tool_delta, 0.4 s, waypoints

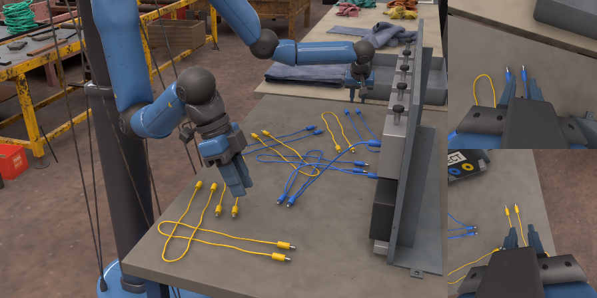R 17 495 791, 36 92 -17, -43 0 -90, 24. L 462 615 1557, 12 89 43, 96 0 -28, 27. Base. Camera 681, -2 46 89, 100 4 0

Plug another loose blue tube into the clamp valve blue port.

R456549497499497502500 L496512509506500486500 B500500500
